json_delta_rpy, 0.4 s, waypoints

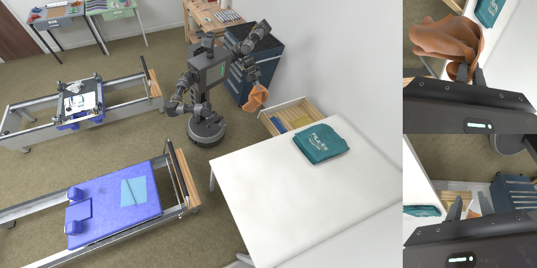R 514 -249 1001, 0 58 -82, -100 -7 -5, 37. L 538 63 1198, 71 1 -71, 71 0 71, 12. Base. Camera 1053 -860 2081, -44 32 -84, 62 79 -2

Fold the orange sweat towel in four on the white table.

{"right": {"position": {"x": 1.2, "y": 0.8, "z": -0.4}, "rotation": {"roll": 0.0, "pitch": 0.1, "yaw": 0.1}}, "left": {"position": {"x": 1.6, "y": 1.6, "z": -0.4}, "rotation": {"roll": -0.1, "pitch": -0.1, "yaw": -0.5}, "grip": 0.06}, "base": {"forward": 84.3, "left": -1.4, "turn_left": -2.2}}
